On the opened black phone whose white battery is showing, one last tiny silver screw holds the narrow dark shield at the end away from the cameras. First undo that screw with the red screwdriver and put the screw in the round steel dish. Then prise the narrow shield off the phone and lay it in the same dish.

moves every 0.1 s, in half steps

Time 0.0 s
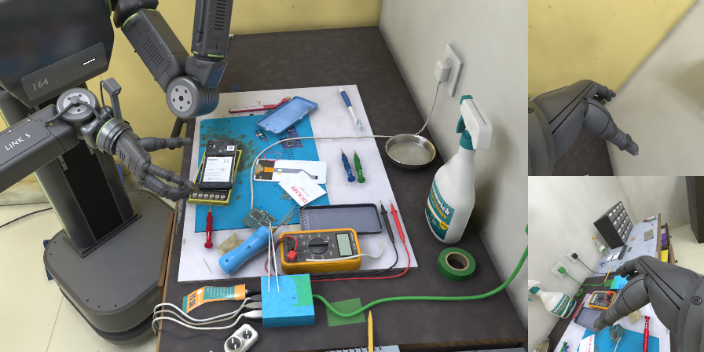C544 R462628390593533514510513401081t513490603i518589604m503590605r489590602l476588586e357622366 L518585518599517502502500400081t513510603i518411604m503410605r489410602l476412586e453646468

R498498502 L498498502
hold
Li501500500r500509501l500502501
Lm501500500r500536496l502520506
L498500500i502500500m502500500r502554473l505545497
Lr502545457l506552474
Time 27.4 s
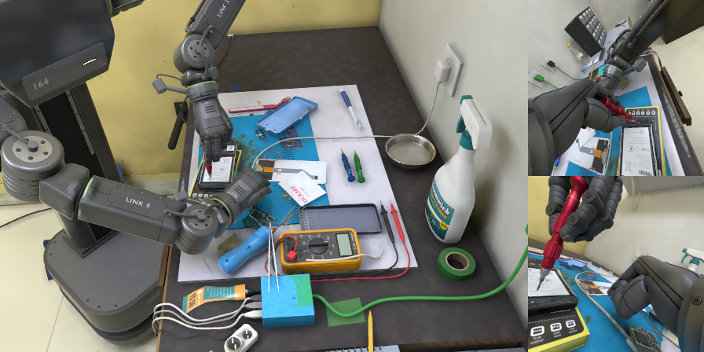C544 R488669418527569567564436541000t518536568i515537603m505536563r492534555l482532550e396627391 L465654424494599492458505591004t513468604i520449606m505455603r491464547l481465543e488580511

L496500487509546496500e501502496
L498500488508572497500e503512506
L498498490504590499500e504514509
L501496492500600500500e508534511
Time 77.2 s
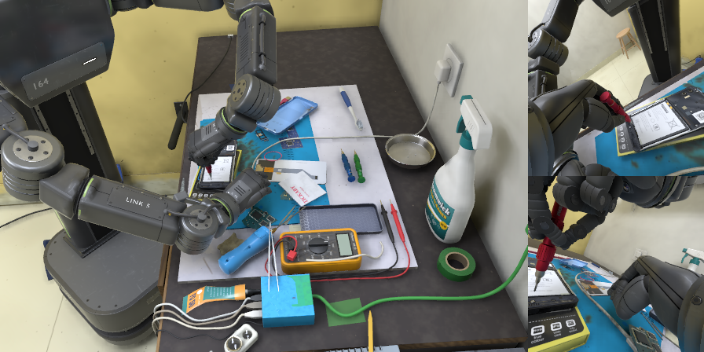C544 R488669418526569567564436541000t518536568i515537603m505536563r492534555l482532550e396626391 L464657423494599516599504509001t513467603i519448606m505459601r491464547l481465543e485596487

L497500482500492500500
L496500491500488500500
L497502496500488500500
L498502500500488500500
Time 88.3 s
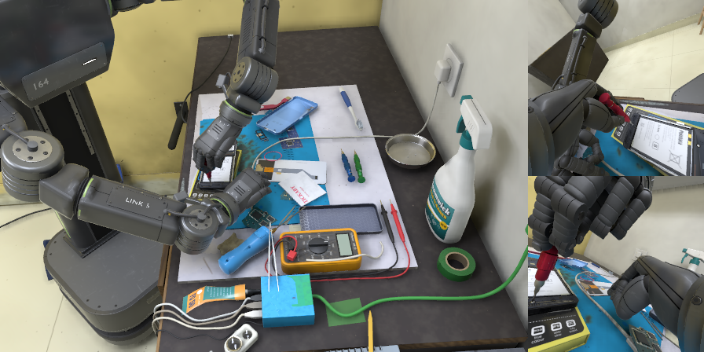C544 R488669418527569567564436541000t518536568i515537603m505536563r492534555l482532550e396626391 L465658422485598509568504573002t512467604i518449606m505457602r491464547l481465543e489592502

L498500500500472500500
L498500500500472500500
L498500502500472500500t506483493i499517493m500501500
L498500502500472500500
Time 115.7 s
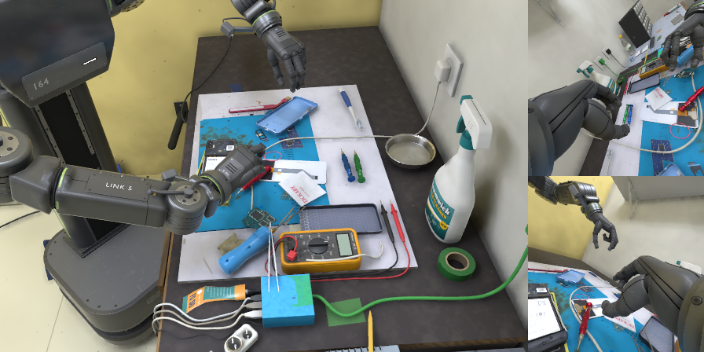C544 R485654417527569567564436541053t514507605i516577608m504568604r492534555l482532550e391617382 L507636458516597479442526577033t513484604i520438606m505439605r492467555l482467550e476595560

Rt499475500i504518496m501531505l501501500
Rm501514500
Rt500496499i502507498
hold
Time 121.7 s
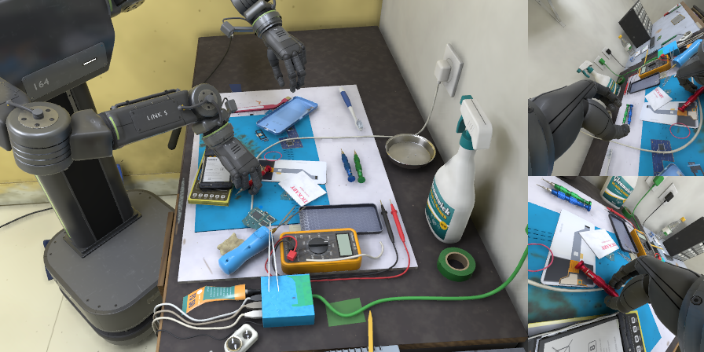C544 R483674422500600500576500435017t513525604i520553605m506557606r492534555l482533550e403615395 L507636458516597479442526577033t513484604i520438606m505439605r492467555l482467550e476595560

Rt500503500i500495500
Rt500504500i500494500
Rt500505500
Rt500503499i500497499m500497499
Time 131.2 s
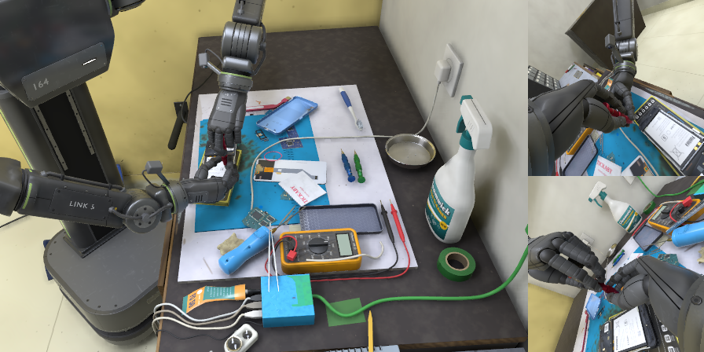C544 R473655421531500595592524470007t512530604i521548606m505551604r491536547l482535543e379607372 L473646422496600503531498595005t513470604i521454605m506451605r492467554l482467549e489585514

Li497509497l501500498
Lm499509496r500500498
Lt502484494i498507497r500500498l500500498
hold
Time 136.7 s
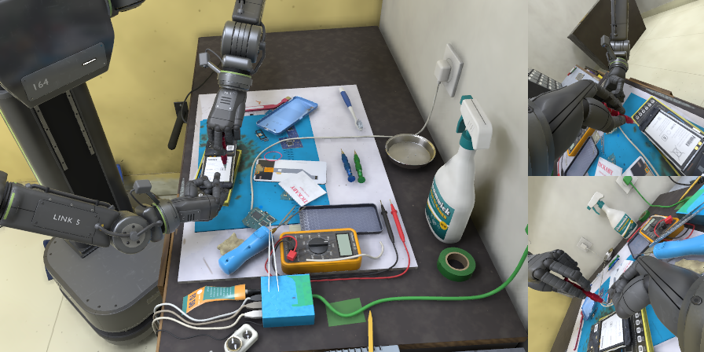C544 R470656410530501595593520471000t519537568i515539604m505537562r492533556l481533550e375608370 L473646423496600499533503594003t513468604i520456605m505450606r491464547l482465543e489587517

R521496494470488471500 L492502512490532500500
R523498494466486470500 L490504510494542501500
R523498494466484468500 L489506506498546500500
R524498496466484468500 L489506506498548500500
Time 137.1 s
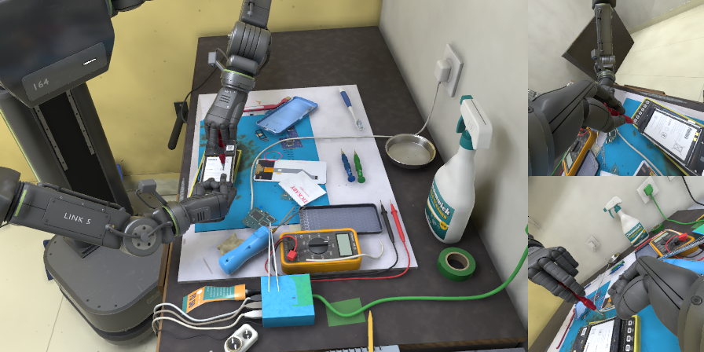C544 R473656409524514596597500476000t518537567i515538604m505537562r492533556l481532550e379610372 L472647424495600495551507586003t513468604i520456605m505450606r491464547l482465543e490592518

R522498498465484466500 L489506504498548500500e502520469
R522498500465486466500 L489508506500548500500m499512493
R521500504465486466500 L487508504500550500500
R520500507466486468500 L487510504500550500500
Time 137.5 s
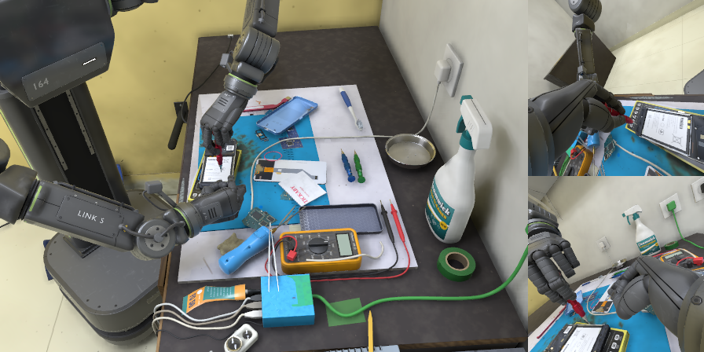C544 R477656408519528594597479486000t518537567i515538604m505537562r492533556l481532550e384611376 L470648425494600496572507569003t513468604i520456605m504450605r491464547l482465543e490595514

R520502509466484468500 L489510504500548500500
R520502511464484468500 L489512504500548500500
R519502513463484466500 L489512504500548500500
R519504515465486466500 L487512504500548500500
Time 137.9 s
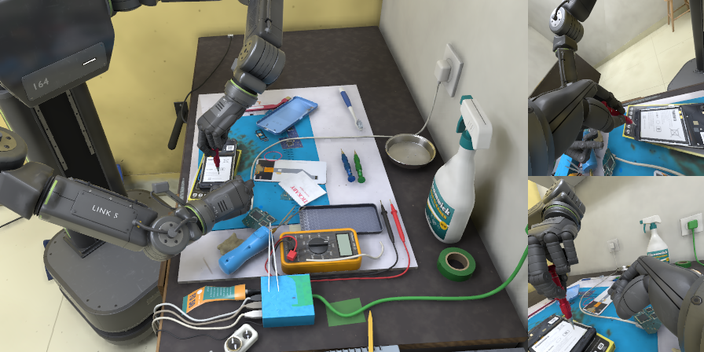C544 R481657409518543589592461501000t518537567i515538604m505537562r492533556l481532550e389613379 L469650426493600497587507548003t513468604i520455605m504451605r491464547l482465543e490598508

R517504517465486466500 L487512504500548500500e494508456
R516508519466486468500 L487514504500548500500
R515510526466484468500 L489514504500544500500
R515514528466484468500 L490510502500538500500
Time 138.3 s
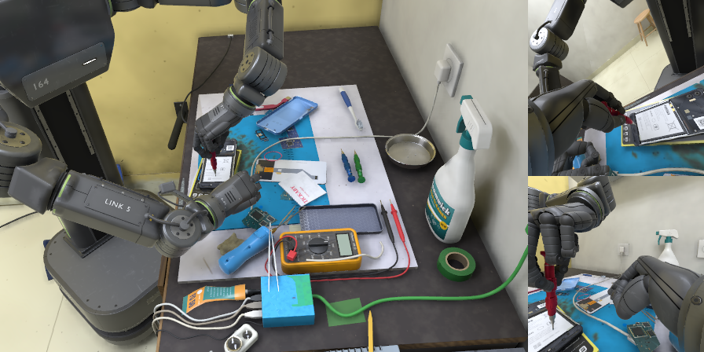C544 R484659412520554582584448515000t518537567i515538604m505537562r492533556l481532550e393615383 L467652426492600499596508526003t513468604i520455605m504451605r491464547l482465543e489600502

R516518530466484468500 L492508501500528500500t501486495e493498465
R514522530465484466500 L494504501500520498500e495488470
R511528526468486469500 L496502503500512498500
R508534523475490476500
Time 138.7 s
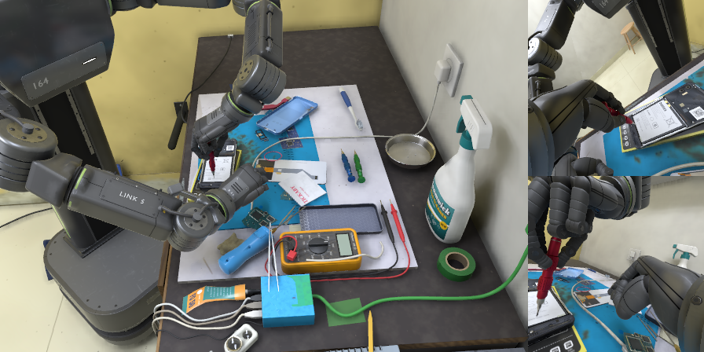C544 R487663416524566571570437535000t518537567i515538604m505537562r492533556l481532550e397617388 L466654426493600500599507510003t513468604i520455605m504451605r491464547l482465543e489599498

R503534514483494485500
R499530508
R498520502
R496512503
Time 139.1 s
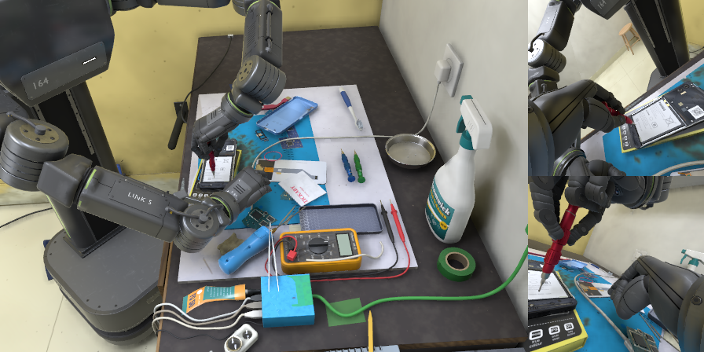C544 R488668418527569567564435541000t518537567i515538604m505537562r492533556l481532550e399621391 L466654427493600500599507509003t513468604i520455605m504451605r491464547l482465543e489599498

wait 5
R496496501
hold
hold
hold
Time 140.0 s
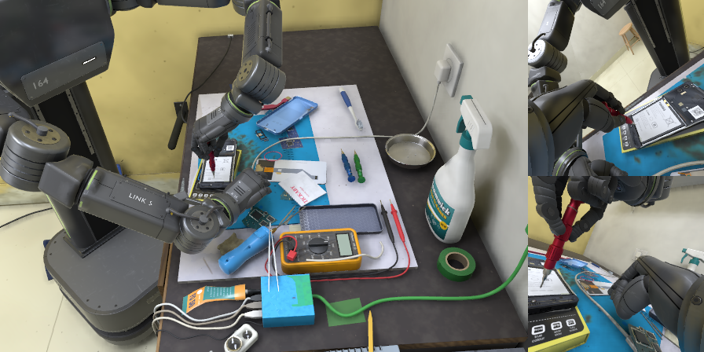C544 R488669418527569567564435541000t518537567i515538604m505537562r492533556l481532550e399621392 L466654427493600500599507509003t513468604i520455605m504451605r491464547l482465543e489599498

L496500501504500499500
L496500501506500497500
L496500501508502497500t500486495e495492485
L498498502
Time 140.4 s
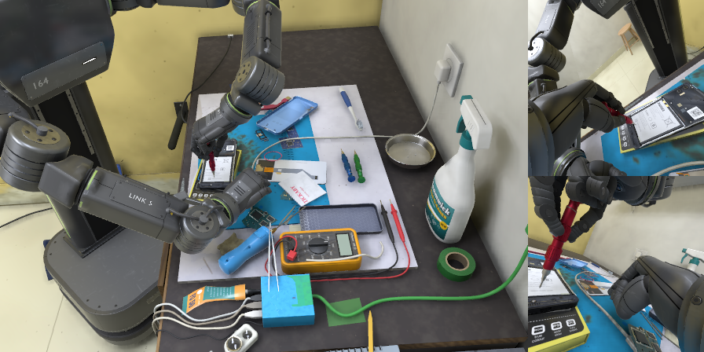C544 R488669418527569567564435541000t518537567i515538604m505537562r492533556l481532550e399621392 L466654427494600503599506509003t512468604i520456605m504450605r491464547l482465543e488598497

L498498502504500497500
L498498502502500498500
hold
L498498500
hold
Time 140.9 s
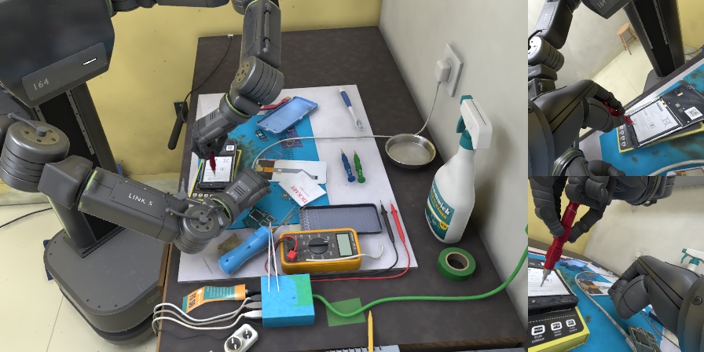C544 R488669418527569567564435541000t518537567i515538604m505537562r492533556l481532550e399621391 L466654427495600504600505509003t512468604i520456605m504450605r491464547l482465543e488597497

hold
L493498495500500498500e496490491
L490498490499500496500e496490487
L489498482499498494500
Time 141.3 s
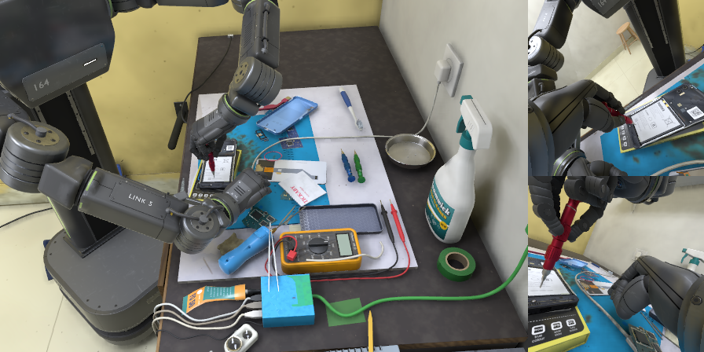C544 R488669418527569567564435541000t518537567i515538604m505537562r492533556l481532550e398621391 L466654426496600504600504509003t512468604i520456605m504450605r491464547l482465543e488596496

L488498478
L490500479500494498500
R496498503 L490500481500492500500
L494500489500488500500
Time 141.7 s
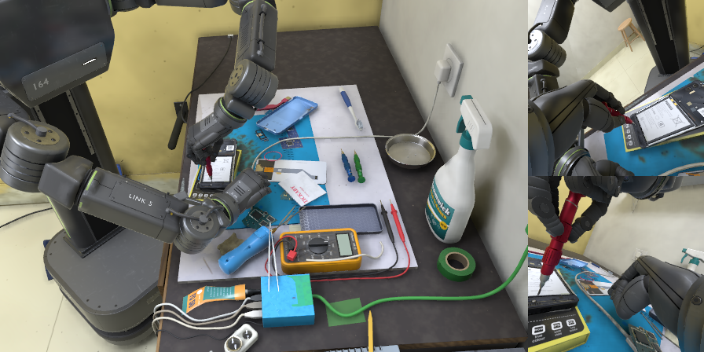C544 R488669418527569567564435541000t518537567i515538604m505537562r492533556l481532550e399621391 L464654423497600504599502512003t512468604i520456605m504450605r491464547l482465543e487596493

L495500495500486500500
L498500498500488500500
L498500500500490500500
hold
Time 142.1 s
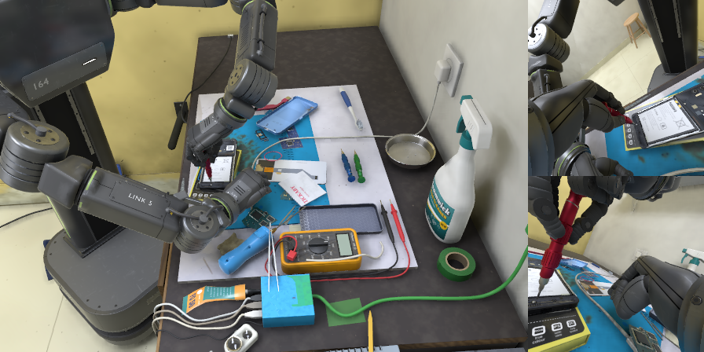C544 R488669418527569567564435541000t518537567i515538604m505537562r492533556l481532550e398621391 L464655422497600503598503518003t512468604i520456605m504450605r491464547l482465543e487596494

hold
hold
L496500503
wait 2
L496500501
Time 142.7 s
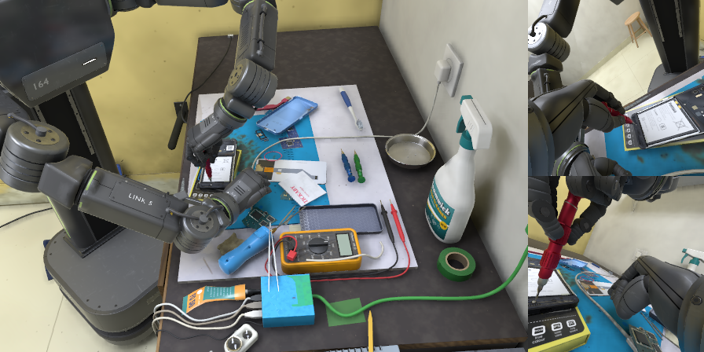C544 R488669418527569567564435541000t518537567i515538604m505537562r492533556l481532550e399621391 L464655422497600503598503519003t512468604i520456605m504450605r491464547l482465543e487596494

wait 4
L496498501
hold
hold
hold
L498500500
L498502500500498500500
L498504500500494500500
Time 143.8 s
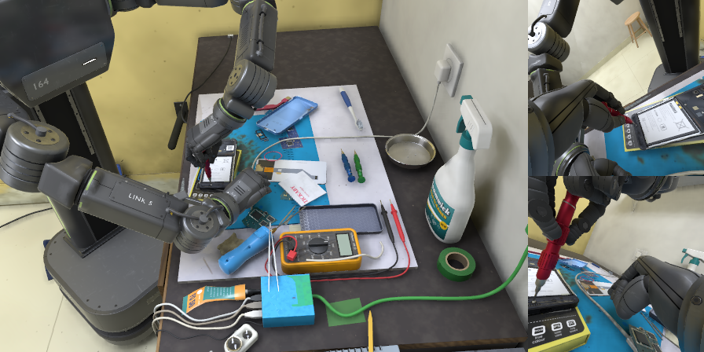C544 R488669418527569567564435541000t518537567i515538604m505537562r492533556l481532550e399621391 L464655422497600503598503519003t512468604i520456605m504450605r491464547l482465543e487596494

L498504502500488500500
L498502502500480500500
L498500502500474500500
L498500500500470500500
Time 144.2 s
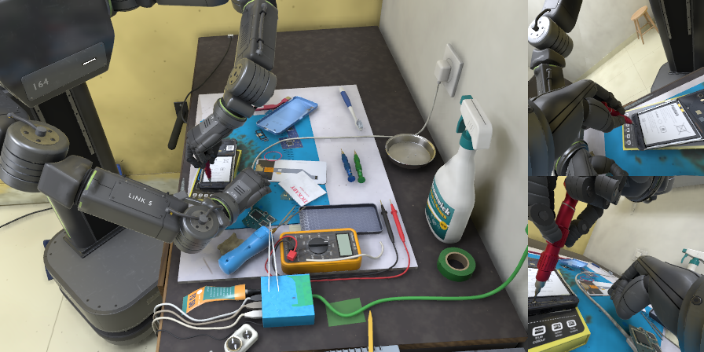C544 R488669418527569567564435541000t518537567i515538604m505537562r492533556l481532550e399621391 L464655422496600503596503528003t512468604i520456605m504450605r491464547l482465543e488596497

L498500500500468498500e504488524
L498500500500468500500
L498500502500468500500
L498500500500468500500
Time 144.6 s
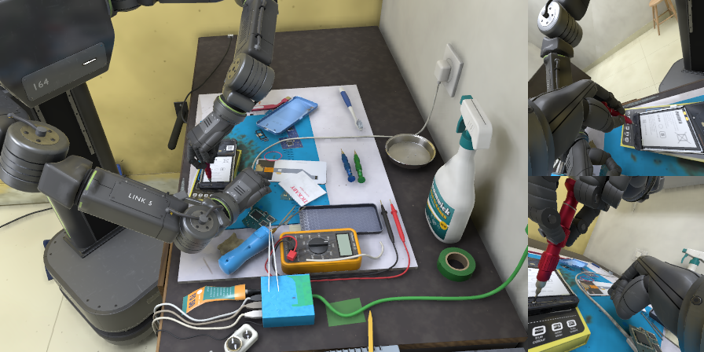C544 R488669418527569567564435541000t518537567i515538604m505537562r492533556l481532550e399621391 L464655422496600503590502544003t512468604i520456605m504450605r491464547l482465543e489595501

L498500500500468500500
L498500500500468500500
L496500501500468500500
R496498501 L496500503500468500500
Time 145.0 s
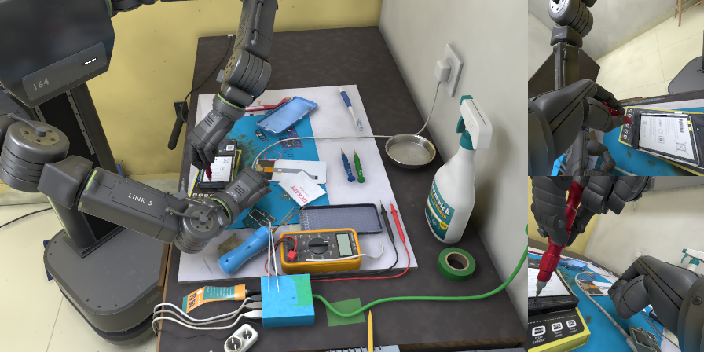C544 R488669418527569567564435541000t518537567i515538604m505537562r492533556l481532550e398621391 L464655422496600502581502559003t512468604i520456605m504450605r491464547l482465543e489593504

L496500501500468500500e501486514
L496500501500468500500
L498500500500468500500
L498500500500468500500
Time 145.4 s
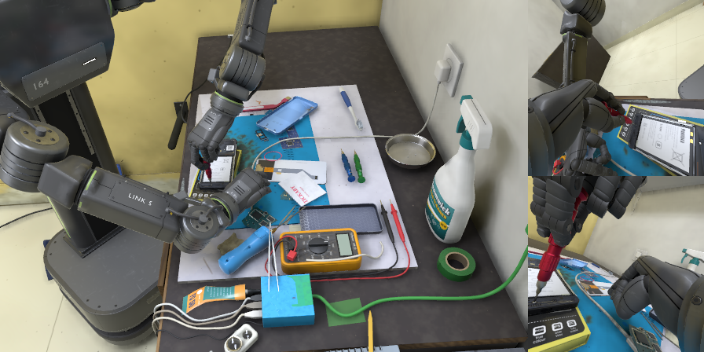C544 R488669418527569567564435541000t518537567i515538604m505537562r492533556l481532550e398621391 L464655422495600501569502572003t512468604i520456605m504450605r491464547l482465543e489591507

L498500500500470500500
L498500500500468500500e497476507
L498500500500470500500
L496500501500472500500
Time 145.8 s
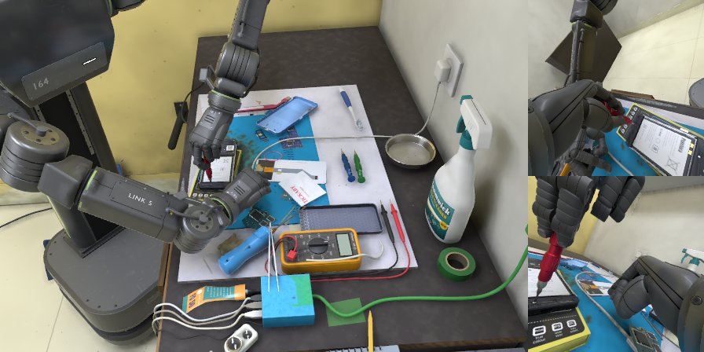C544 R488669418527569567564435541000t518537567i515538604m505537562r492533556l481532550e399621391 L464655422495600500556502583003t512468604i520456605m504450605r491464547l482465543e489587509

L496500501500478500500
L496500501500486500500
L498500500
hold
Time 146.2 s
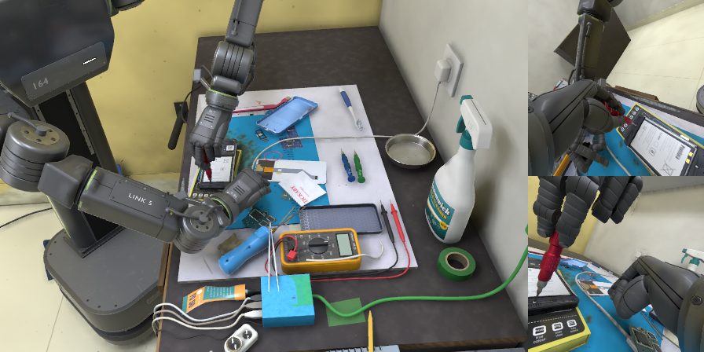C544 R488669418527569567564435541000t518537567i515538604m505537562r492533556l481532550e399621391 L463655422495600500547503588003t511468604i519456605m504450605r491464547l482465543e489584510

hold
hold
L498500500500494498500
L498500500500488498500
L498500500500480500500
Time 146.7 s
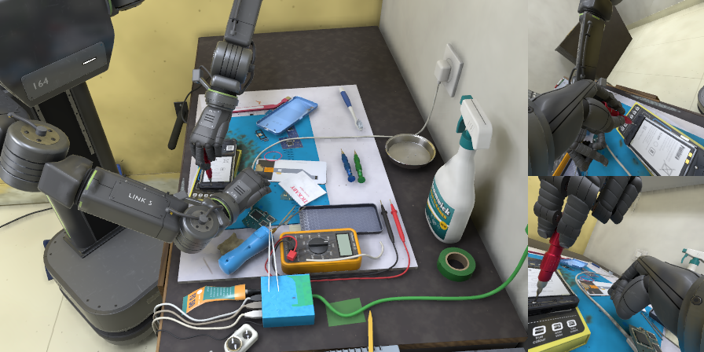C544 R488669418527569567564435541000t518537567i515538604m505537562r492533556l481532550e399621391 L464655422495600500546502589003t511468604i519456605m504450605r491464547l482465543e488583510

L498500500500472500500e493478495
L496500501500468500500e493480497
L496500501500466500500t502485494e496486501
L496500501500468500500e498492500
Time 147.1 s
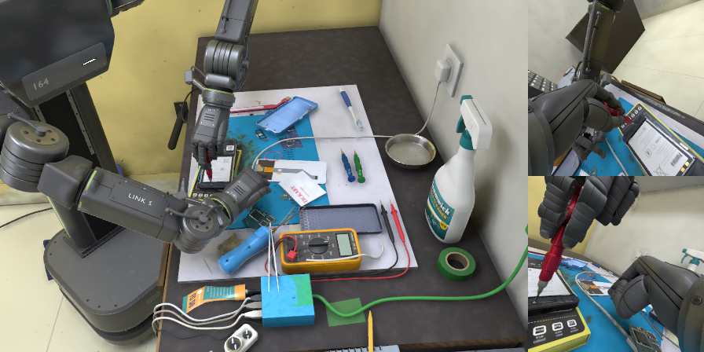C544 R488669418527569567564435541000t518537567i515538604m505537562r492533556l481532550e398621391 L464655422495600499530502595003t511468604i519456605m504450605r491464547l482465543e487580510

L496500499500466500500e500498500
L496500499500466500500e502508502
L496500499500466500500e505518505
L498500500500466500500
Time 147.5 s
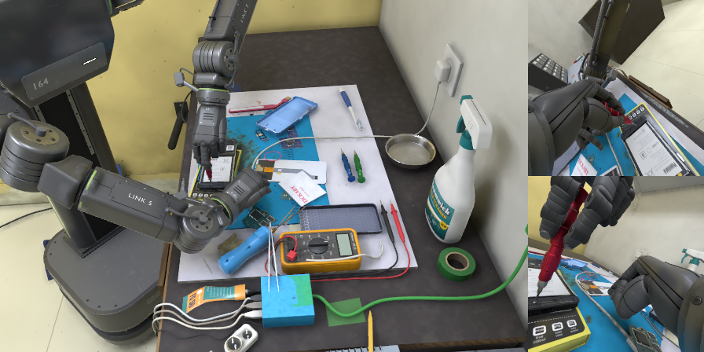C544 R488669418527569567564435541000t518537567i515538604m505537562r492533556l481532550e399621391 L463655422495600498512502599002t511468604i519456605m504450605r491464547l482465543e488580511

L498502500500466500500
L498500500500466498500
L498500498500466498500
L498500498500466500500
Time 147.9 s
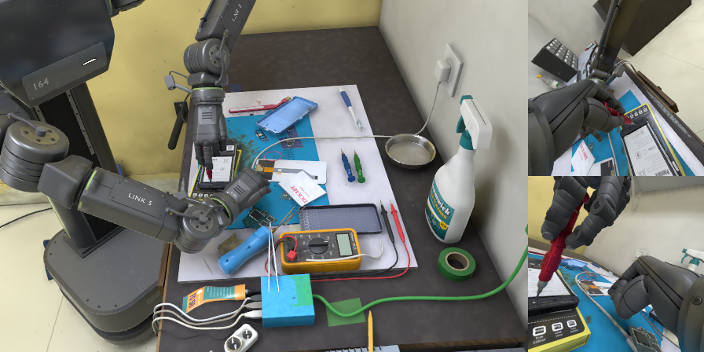C544 R488669418527569567564435541000t518537567i515538604m505537562r492533556l481532550e398621391 L463655422496600497494502600002t511468604i519456605m504450605r491464547l482465543e488583511

L498500498500466500500
L498500500500466500500
L496500501500466500500
L496500501500466500500
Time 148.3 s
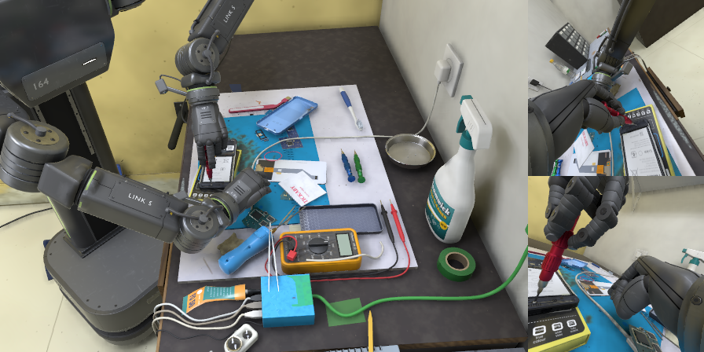C544 R488669418527569567564435541000t518537567i515538604m505537562r492533556l481532550e398621391 L463655422496600497476502597002t511468604i519456605m504450605r491464547l482465543e489585510

L496500501500464500500
L498500500500464500500
L498500500500462500500
L498500498500462500500e497500470
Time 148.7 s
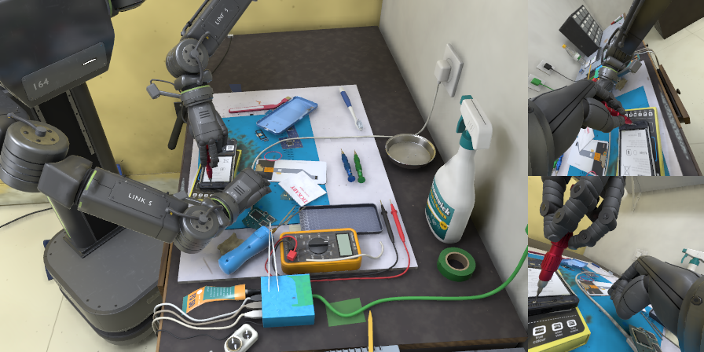C544 R488669418527569567564435541000t518537567i515538604m505537562r492533556l481532550e398621391 L463655422497600496457502590002t511468604i519456605m504450605r491464547l482465543e489587508

L498500498500462498500
L496500499502462498500
L496500501502460500500e493494463
L496500501500458500500
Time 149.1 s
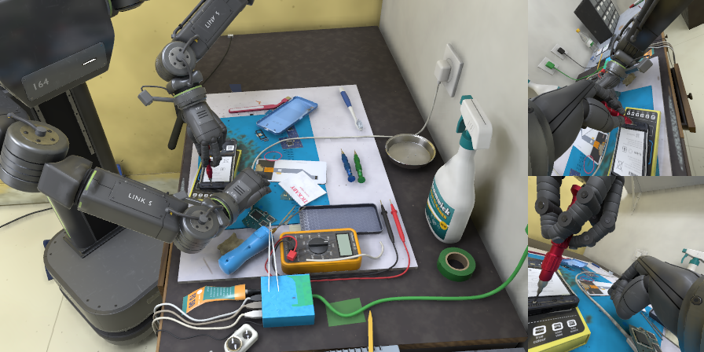C544 R488669418527569567564435541000t518537567i515538604m505537562r492533556l481532550e398621391 L463655422498600496439502579002t511468604i519456605m504450605r491464547l482465543e488586503

L498500500500458500500t503485494e488488457
L498500500500456500500e485482454
L498500500500456500500e478470447
L498500500500454500500e476468445
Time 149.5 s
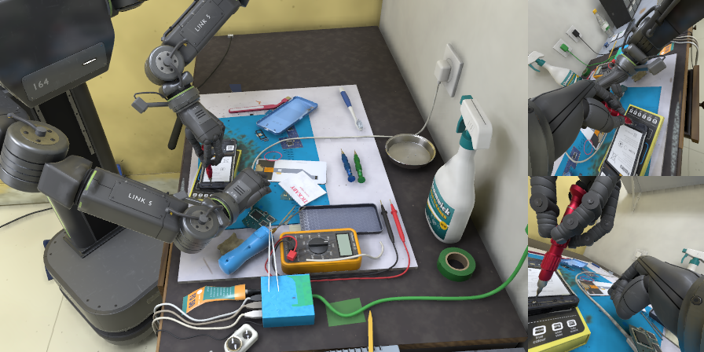C544 R488669418527569567564435541000t518537567i515538604m505537562r492533556l481532550e398621391 L463655422499600495422502563002t512468604i519456605m504450605r491464547l482465543e486584496

L498500500502454498500e473466444
L498500500502454500500e469464443
L498500500502454500500e465462443
L498500500500454500500e464462446
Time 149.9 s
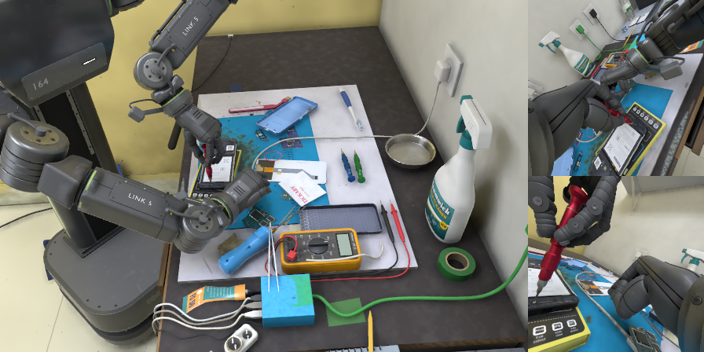C544 R488669418527569567564435541000t518537567i515538604m505537562r492533556l481532550e399621391 L463655422500600496409502541002t512468604i519456605m504450605r491464547l482465543e482578488

L498500500500454500500e460464446
L498500500500454498500e460466448
L498500498500454500500e458470451
L498500500500454500500e457472453
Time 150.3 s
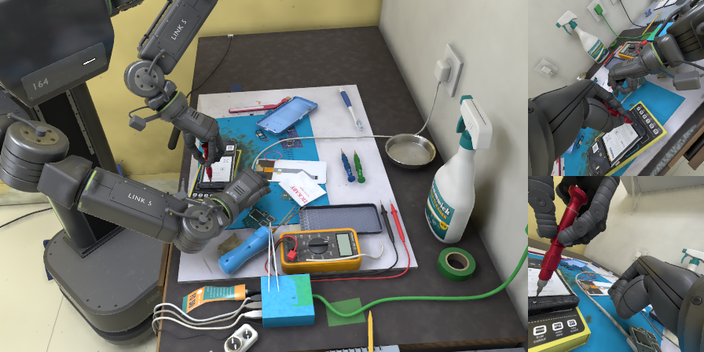C544 R487669418527569567564435541000t518537567i515538604m505537562r492533556l481532550e398621391 L463655422501600495401502517002t512468604i519456605m504450605r491464547l482465543e476572480

L498500500500454500500e457474455
L498500500502454500500e455474455
L498500500502454500500e456478457
L500500500500454500500e456480459
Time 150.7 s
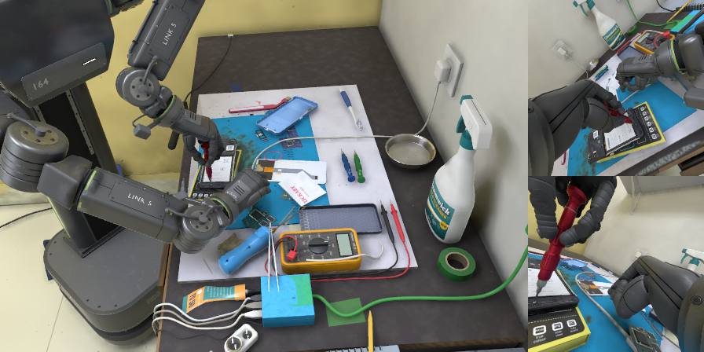C544 R487669418527569567564435541000t518537567i515538604m505537562r492533556l481532550e398621391 L463655422502600496400502491002t512468604i519456605m504450605r491464547l482465543e469567473

L500500500500454500500e457482463
L500500500500454500500e457484463
L498500500500454500500e457488465
L498500500500454500500e459492467
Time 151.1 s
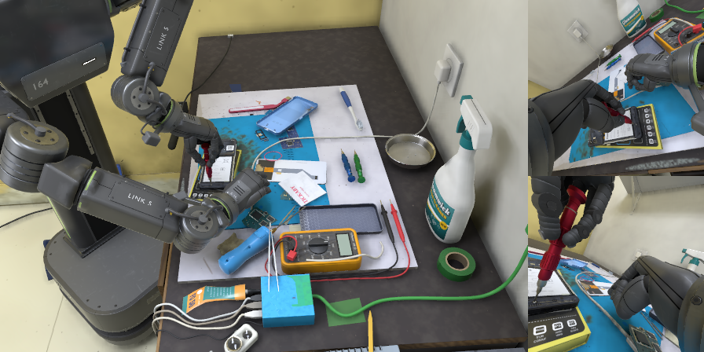C544 R487669418527569567564435541000t518537567i515538604m505537562r492533556l481532550e398621391 L463655422503600497406502467002t512468604i519456605m504450605r491464547l482465543e462564468

L498500500500456500500
L498500500500468500500
hold
hold
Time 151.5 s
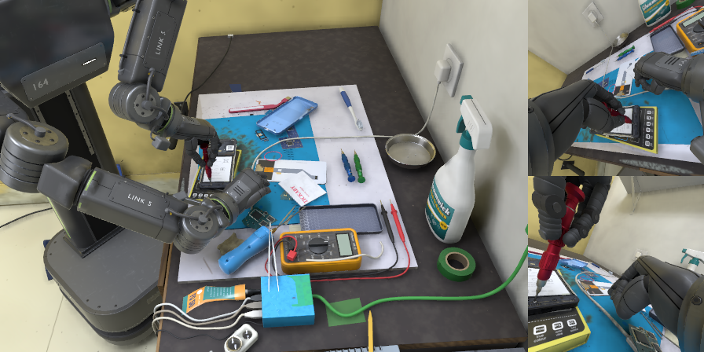C544 R487669418527569567564435541000t518537567i515538604m505537562r492533556l481532550e398621391 L463655421504600498414502449002t512468604i519456605m504450605r491464547l482465543e458563465

hold
hold
L500500502500492500500
L500500502500486500500
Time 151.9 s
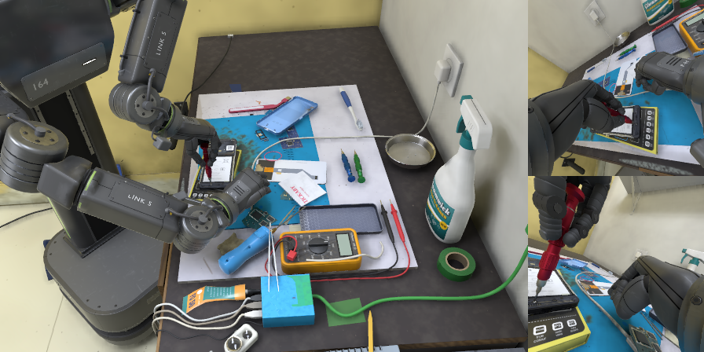C544 R487669418527569567564435541000t518537567i515538604m505537562r492533556l481532550e398621391 L463655422504600498415502447002t512468604i519456605m504450605r491464547l482465543e458564465

L500500502500486500500t504485494
L498500500
hold
hold
